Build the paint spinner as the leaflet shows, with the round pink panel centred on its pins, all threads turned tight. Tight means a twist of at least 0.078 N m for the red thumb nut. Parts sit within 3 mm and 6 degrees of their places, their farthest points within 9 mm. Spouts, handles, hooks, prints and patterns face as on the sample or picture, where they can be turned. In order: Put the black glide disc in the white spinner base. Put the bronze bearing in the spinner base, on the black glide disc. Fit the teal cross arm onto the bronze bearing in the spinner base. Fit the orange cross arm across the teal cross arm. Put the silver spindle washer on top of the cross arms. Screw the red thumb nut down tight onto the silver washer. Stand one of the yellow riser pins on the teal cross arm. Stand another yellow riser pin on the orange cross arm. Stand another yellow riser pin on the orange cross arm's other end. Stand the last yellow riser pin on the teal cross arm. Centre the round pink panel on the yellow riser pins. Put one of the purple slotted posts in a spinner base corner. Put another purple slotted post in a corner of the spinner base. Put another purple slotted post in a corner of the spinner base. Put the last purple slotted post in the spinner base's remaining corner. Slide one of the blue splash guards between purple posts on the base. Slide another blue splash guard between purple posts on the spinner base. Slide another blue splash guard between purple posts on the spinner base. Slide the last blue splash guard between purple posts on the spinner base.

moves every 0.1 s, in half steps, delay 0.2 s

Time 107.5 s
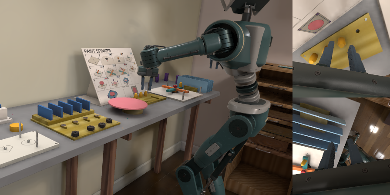C514 R619554700499600500600501491029e694498695 L506585619500600500599500516032e506530543

L500512500
hold
L500500500
hold
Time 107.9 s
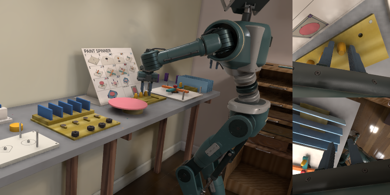C514 R619554700499600500600501491029e694498695 L506590619500600500599500515032e506532543

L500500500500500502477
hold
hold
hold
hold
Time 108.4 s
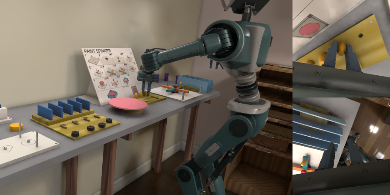C514 R619554700499600500600501491029e694498695 L506590619499600500599501516018e506532543

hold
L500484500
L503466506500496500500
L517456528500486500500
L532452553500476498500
